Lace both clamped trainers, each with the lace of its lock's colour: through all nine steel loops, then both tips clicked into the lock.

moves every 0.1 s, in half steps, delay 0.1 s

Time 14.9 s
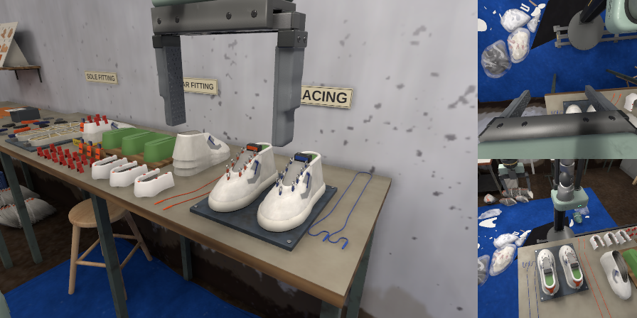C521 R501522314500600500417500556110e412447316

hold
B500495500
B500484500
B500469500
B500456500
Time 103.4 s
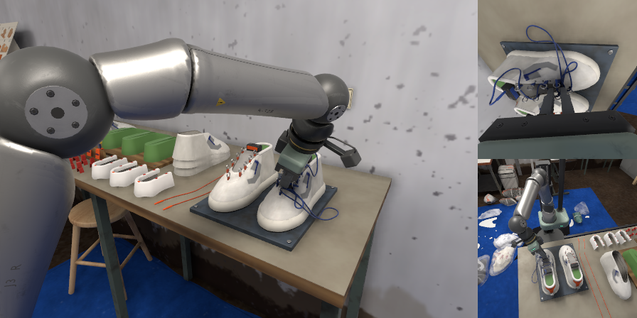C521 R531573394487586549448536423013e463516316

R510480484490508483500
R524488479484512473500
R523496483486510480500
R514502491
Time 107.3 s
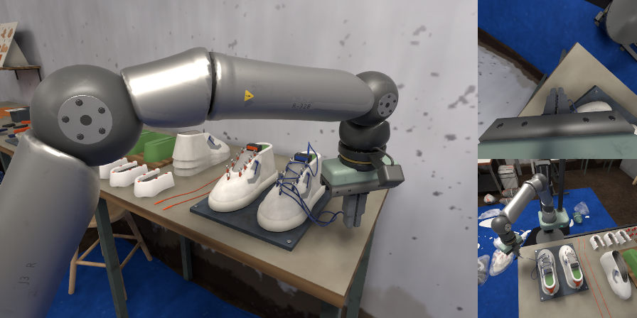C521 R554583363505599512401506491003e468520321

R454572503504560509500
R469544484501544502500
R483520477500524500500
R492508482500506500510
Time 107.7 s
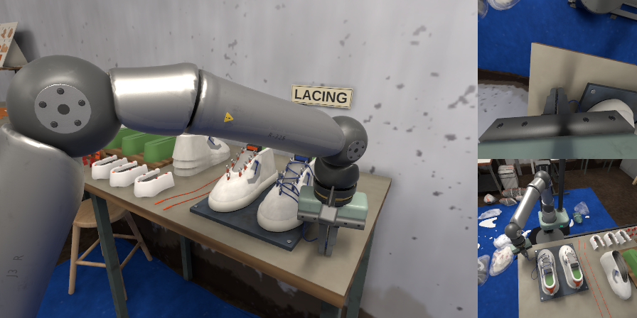C521 R546596363504599513405500531003e462518322

R499502487500500500500
hold
hold
R500496500
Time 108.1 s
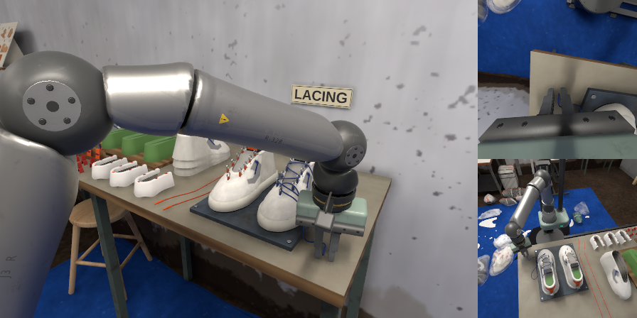C521 R545597361504599513405500532013e461517321

R500484500
R501472506502500499500
R511470531509500496500
R518478554514500495500
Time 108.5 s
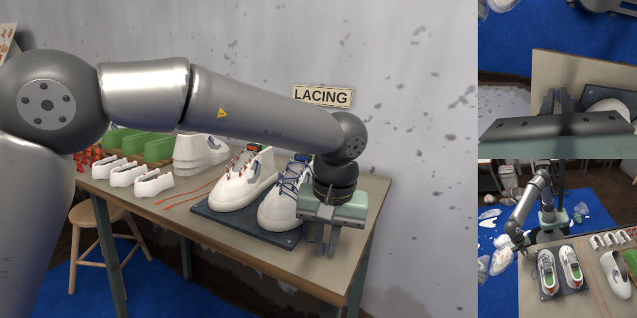C521 R545593362505599514405500532013e461517320

R515490541509500498500
R505496514504500499500
hold
hold
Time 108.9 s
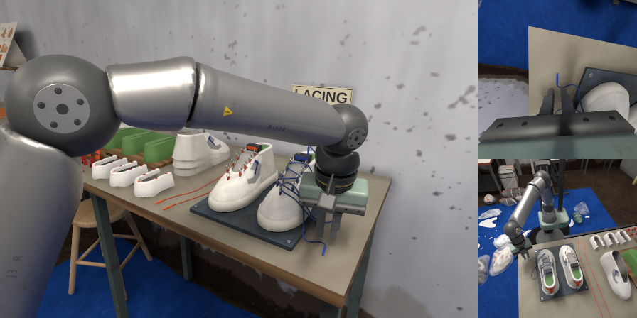C521 R548591369507598520405500533013e462518322

R501514502500512500500
R501526502500522500500
R501528502500516500500
R500524498
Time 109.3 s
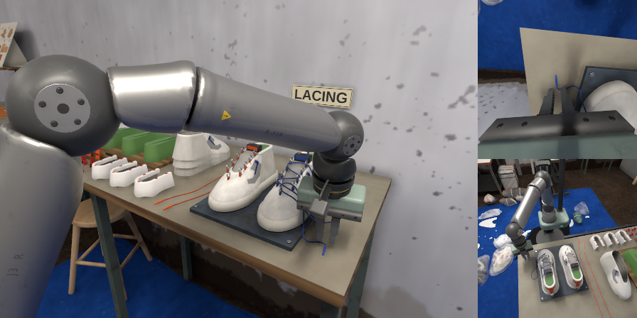C521 R548594369509598519409500542013e462518322

R500516500
R500508500
R500504500
hold
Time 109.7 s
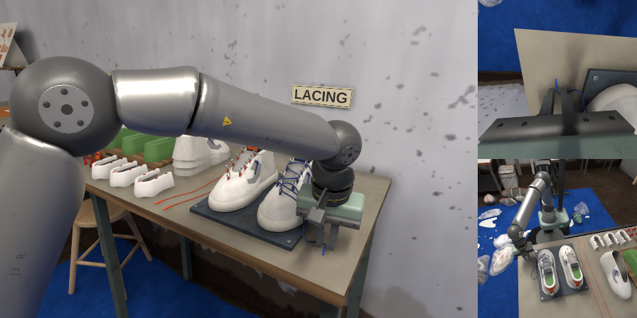C521 R548597369509598519409500542013e462518323

R500502500500500500487
hold
hold
hold
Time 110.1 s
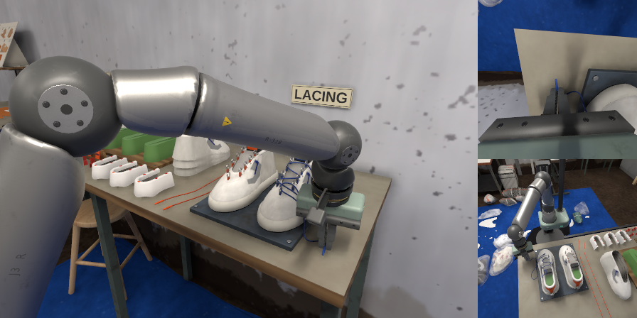C521 R548597369509598519409500542003e462518323

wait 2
R500476500
R500450502502504500500
R500436508511530498500
R503438521521558499500
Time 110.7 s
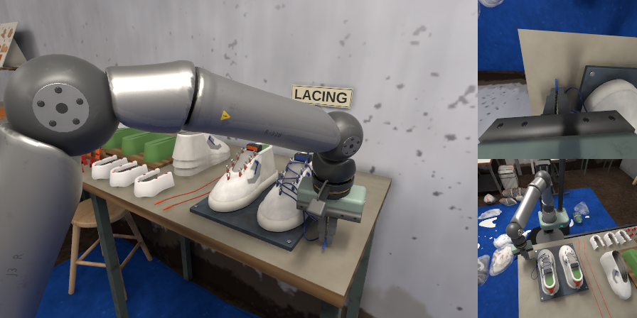C521 R548592369509598520410500544004e461517322

R501440539527572498500
R499448553530578497500
R494454558532580497500
R491458553532580497500
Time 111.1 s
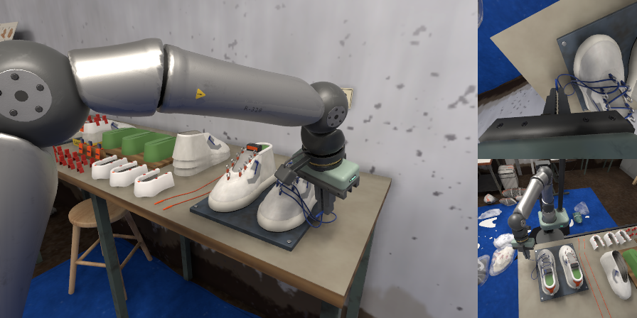C521 R548579377524593529443489581004e454514320

R484466539527582500500
R479470526522582503500e457496516
R475474517517584508500e464502528
R474478514514584512500
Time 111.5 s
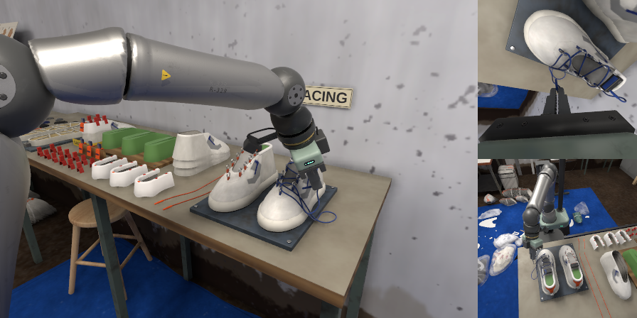C521 R545571386542587527500470595004e445513321

R472482512514584512500
R469490517512582511500
R467502525503572505500
R470512530494556499500
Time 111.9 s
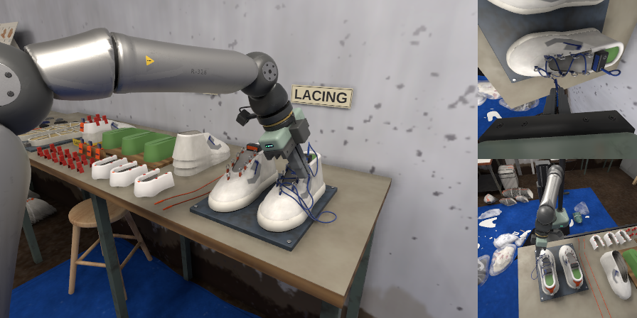C521 R539567389545589508558464573004e440515330

R484516523495530497500
R499518512498510500500
R503512503
hold
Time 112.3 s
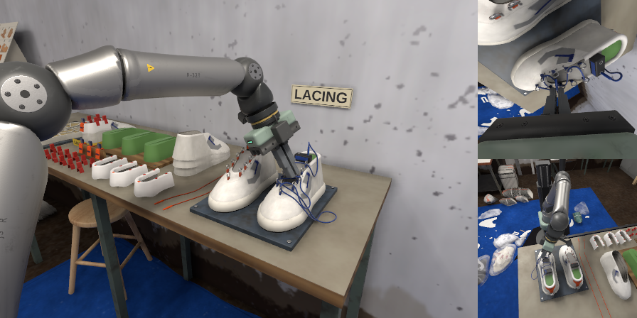C521 R535570394546588493575465556004e438520341

hold
hold
R498500501
R497500505
R496502507
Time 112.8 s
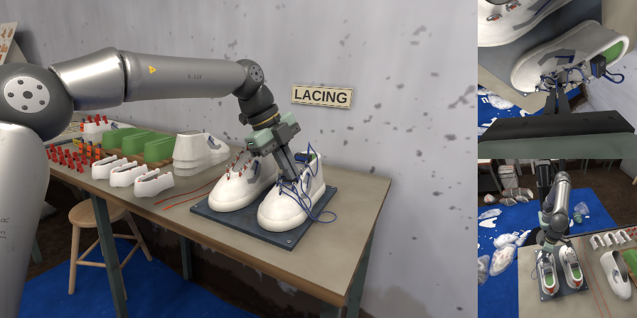C521 R535571394546588493575466556004e438520341

R494502509
R493502511505494503500
R494504515511484507500
R496506516518466513500
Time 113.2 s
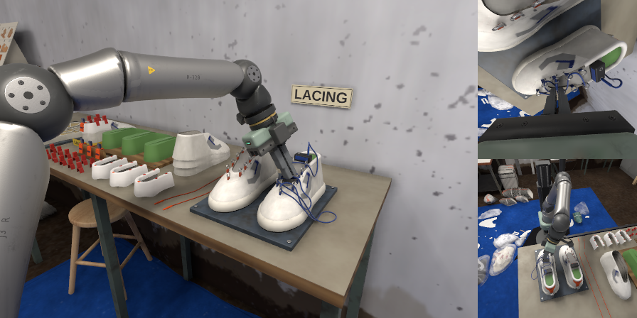C521 R533571397545589495574465557004e438520341

R494506517520452517500
R497500512517456514500
R498500508512470509510
R497500503505486505509
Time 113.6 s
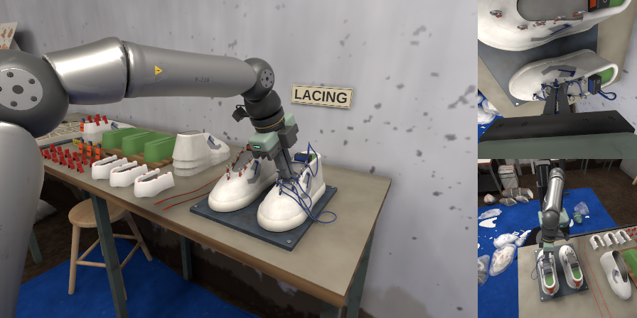C521 R533572400534592518559464573004e442516332

hold
R500502500
R500500498500500500500
R499490496
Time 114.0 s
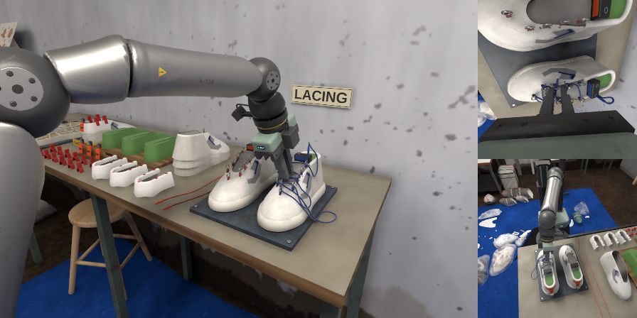C521 R532572400531593522555464575013e443516331

R496478493
R486476499496500493500
R477482509489500485500
R478492513493500488500
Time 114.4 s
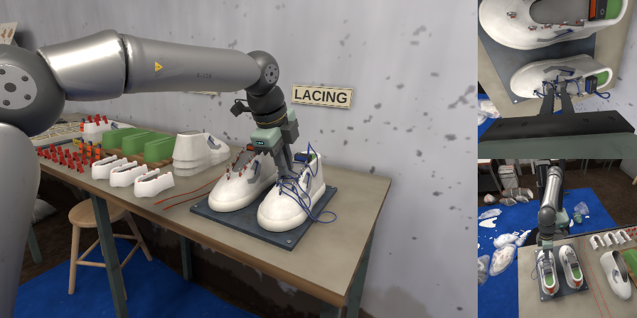C521 R531568399532592521554464576013e442515329

R490500508
hold
R498502501
hold
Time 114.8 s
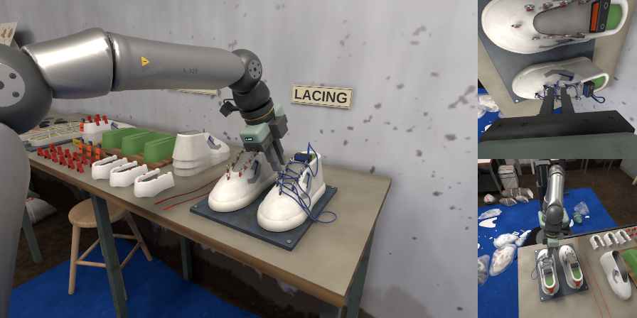C521 R528567401537591518552463577013e439515329

hold
R496512509489506485500
R491522518480512472500
R495526521486510480500
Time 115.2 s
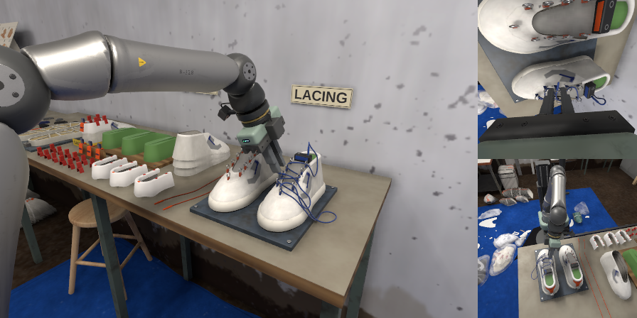C521 R527569402544589512552464578013e438515331

R505526512496504493500
R507522506
R501514504500500500488
hold
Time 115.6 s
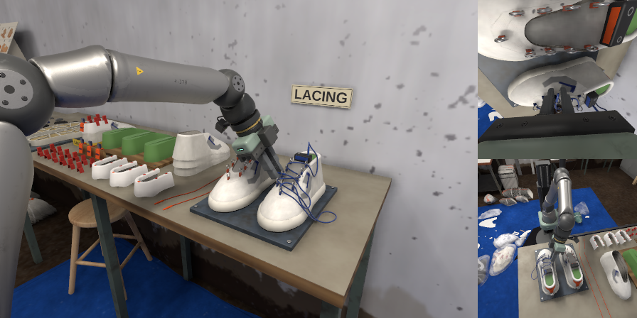C521 R528574405550586507552464577012e435517336

hold
hold
hold
hold
R488500507
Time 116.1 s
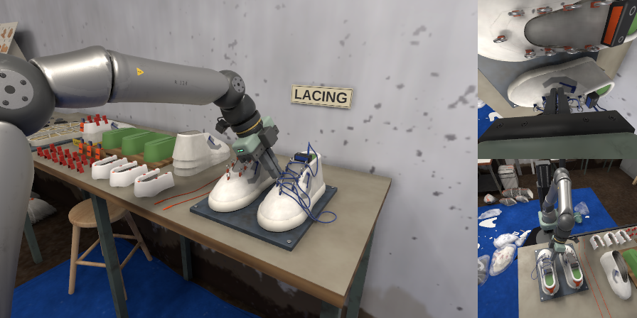C521 R528575405550586507552464577003e435517336

R473496516500494500500
R460486519499468504500
R459478515497440505500
R475474500490420498500
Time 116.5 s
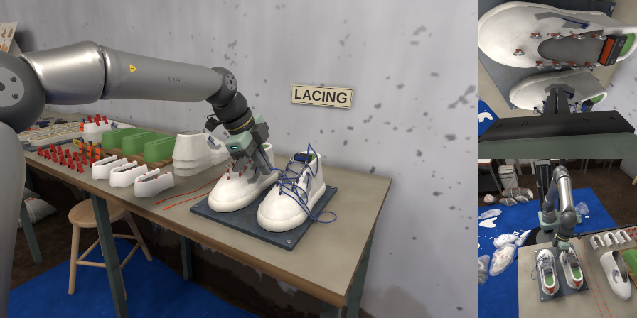C521 R521573408547587515539465585003e434516333

R495478486482408487500
R512482474478406482500
R519488472478404482500
R525492475478404480500
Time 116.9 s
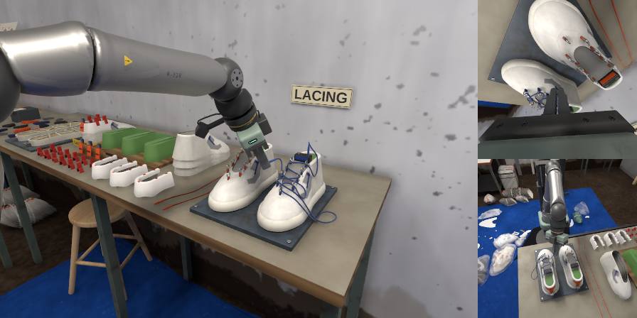C521 R521568405538587532472478593003e438511320

R528494476479406478500
R532498477478406474500
R538500478478408470500
R544502480478408470500
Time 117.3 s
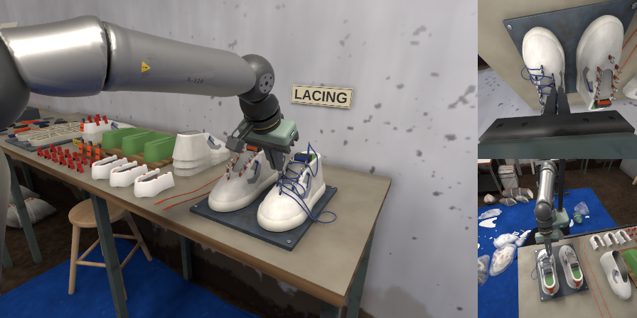C521 R528567399527587541415501553003e443511316

R549502477478406470500
R554500474480406471500e546516522
R562502472480408471500
R579512472478418470500
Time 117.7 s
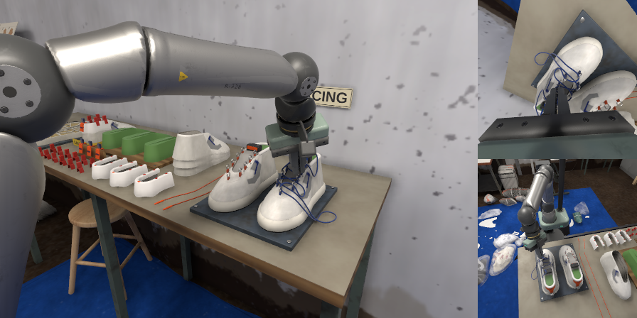C521 R539567394516589543405525484003e452513319

R594518467476432472500
R600508454477464478500
R602494436480494483500
R600480426482512487500
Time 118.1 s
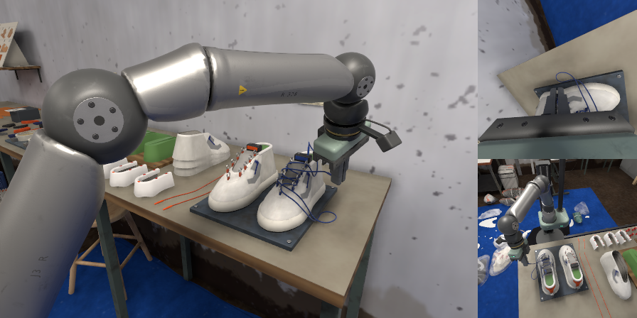C521 R560569385517593533425534444003e467521325

R601476424482522489500
R584476432481526487500
R552484449483528492500
R504508474497534512500
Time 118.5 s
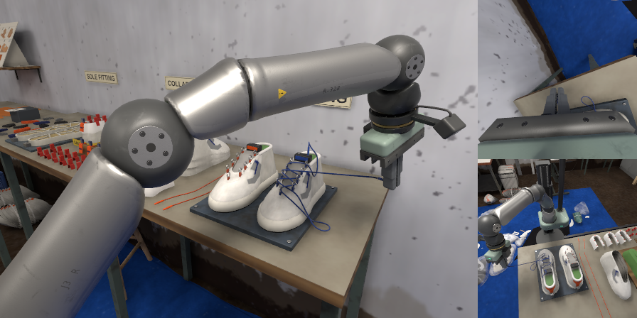C521 R578564371528595517419533450003e479529327

R460538496513540532500
R422568514521542540500
R402588523523544541500e450464496
R404598522521554534500e439462497
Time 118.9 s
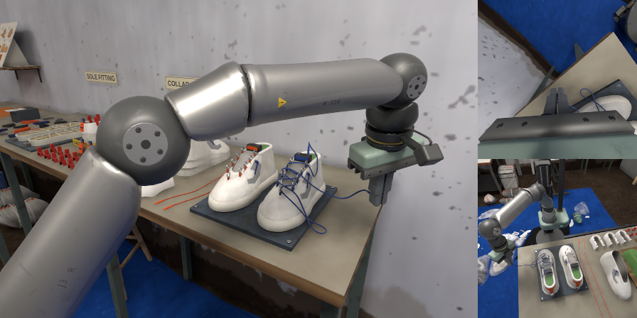C521 R567575370511597521403515480003e478528327

R419598513515564524500
R441578498509560513500
R462554487503548505500
R480528479500528502500
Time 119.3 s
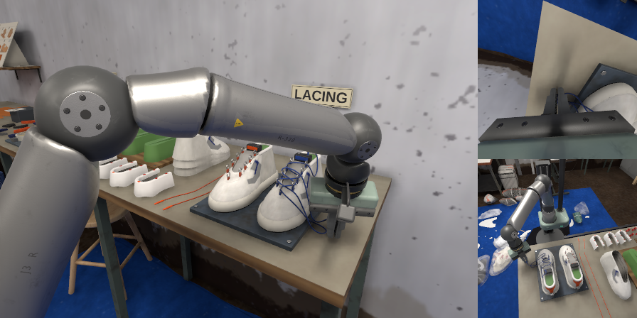C521 R552594372507596528403500524003e465520326

R493510480498510500510
R499502487
hold
hold
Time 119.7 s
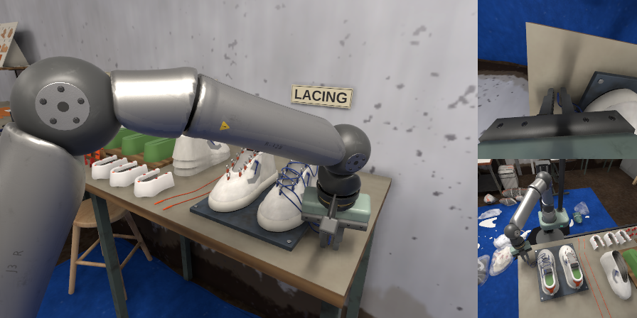C521 R550597369509596526405500533013e462518324

R500496500498500501500
R500484500486500505500
R501472504477498509500
R510474527488500505500
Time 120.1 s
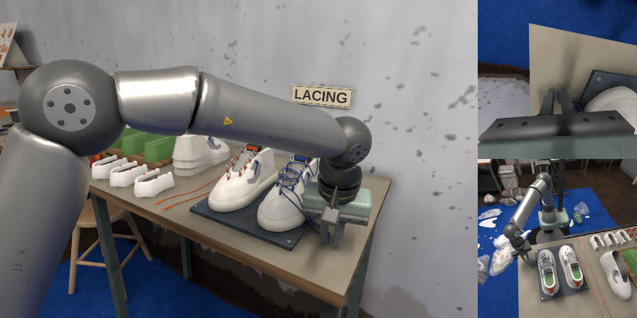C521 R550594369507598520405500532013e462519326

R515482547505500497500
R510492535
hold
R502500500502500500500
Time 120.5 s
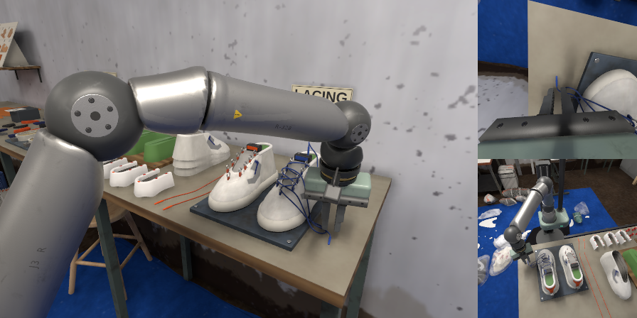C521 R552591376507598519405500532013e465522330

hold
hold
R502512507500508500500
R505524512500516500500
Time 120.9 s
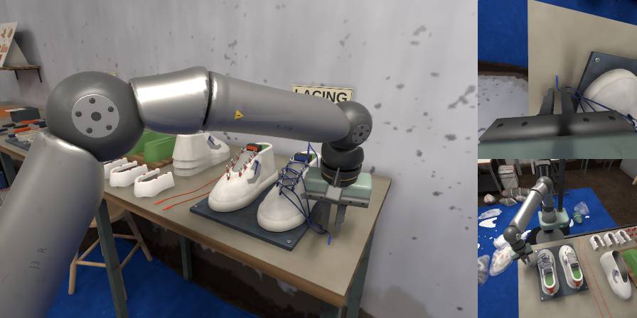C521 R552591376507598520406500533013e465522330

R504528509500512500500
R501524502
R500518500
R500510498
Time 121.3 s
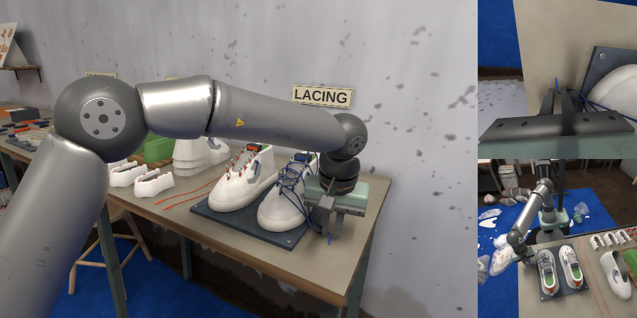C521 R553597377508598519408500539013e466523332

hold
hold
R500500500500500500487
hold
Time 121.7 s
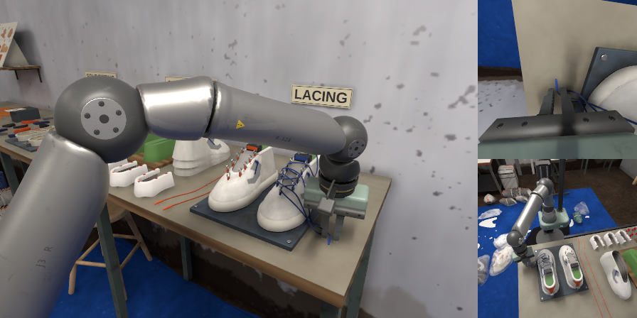C521 R553597377508598520408500539008e466523332

hold
hold
hold
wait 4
R500474500
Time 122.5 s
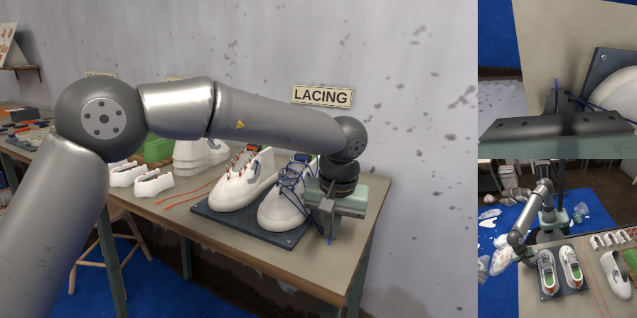C521 R553597377508598520408500539004e466523332

R501446504502500499500
R505426522515500489500
R508420545528498480500
R503422564535496476500
